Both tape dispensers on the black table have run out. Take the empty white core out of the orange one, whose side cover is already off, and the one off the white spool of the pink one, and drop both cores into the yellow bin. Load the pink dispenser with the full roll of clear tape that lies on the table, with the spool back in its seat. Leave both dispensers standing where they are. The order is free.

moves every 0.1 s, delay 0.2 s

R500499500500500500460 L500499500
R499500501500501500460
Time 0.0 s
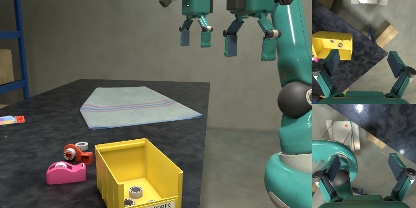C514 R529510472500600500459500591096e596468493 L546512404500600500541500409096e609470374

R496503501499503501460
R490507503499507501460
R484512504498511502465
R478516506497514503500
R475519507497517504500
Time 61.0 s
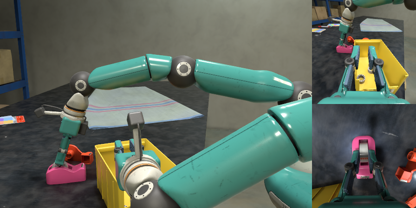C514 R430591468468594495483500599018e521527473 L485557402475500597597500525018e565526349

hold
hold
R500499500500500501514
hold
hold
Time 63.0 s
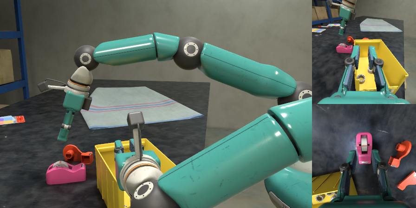C514 R434572469467594495483500599032e525514474 L485557402475500597597500525018e565526349

hold
hold
hold
hold
hold
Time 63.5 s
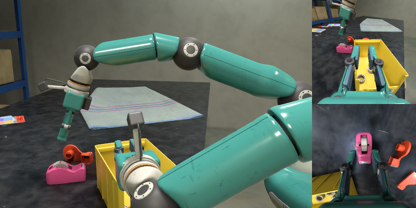C514 R434572469467594495483500599032e525515474 L485557402475500597597500525018e565526349

hold
hold
hold
hold
hold
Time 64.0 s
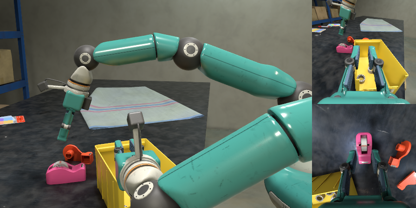C514 R434572469467594495483500599032e525515474 L485557402475500597597500525018e565526349

done
